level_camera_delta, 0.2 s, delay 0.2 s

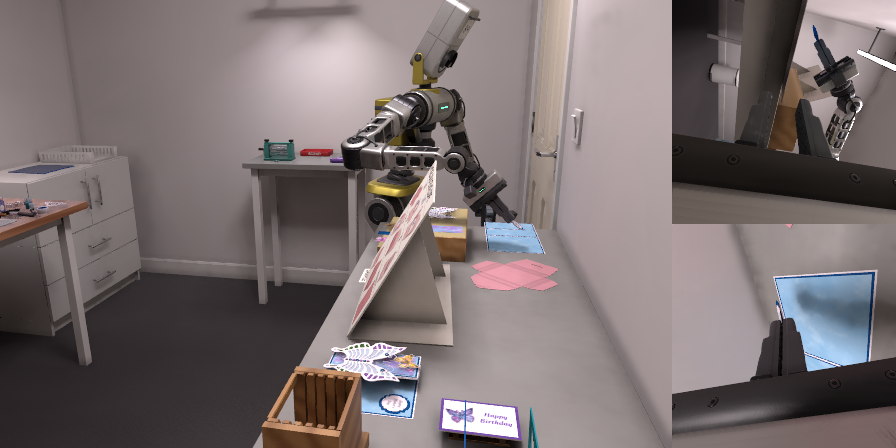R 453 399 1425, 67 73 -15, -71 68 17, 1. L 489 488 1729, -22 0 -98, 0 -100 0, 26. Base. Camera 488, -1 28 96, 100 2 0

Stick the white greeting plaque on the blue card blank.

R548537490498499494499 L500500500500500500500 B500500500
